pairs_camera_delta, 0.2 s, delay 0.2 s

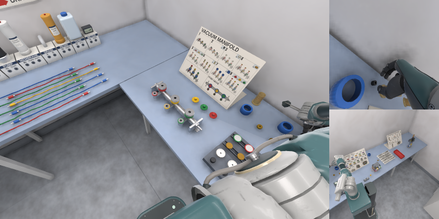R 706 100 738, 27 73 62, 86 -47 18, 27, tips 15 26 125, 24 68 126, 6 68 125, -10 41 66, -22 39 60. Base. Head -27 55. Camera 717, 0 -57 -82

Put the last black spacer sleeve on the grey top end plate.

position x=+1 y=+5 z=+8 thumb thumb_x=+0 thumb_y=+0 thumb_z=+0 index index_x=+0 index_y=+0 index_z=+0 middle middle_x=+0 middle_y=+0 middle_z=+0 little little_x=+1 little_y=+0 little_z=+0 | base forward=+0 left=+0 turn_left=+0.0
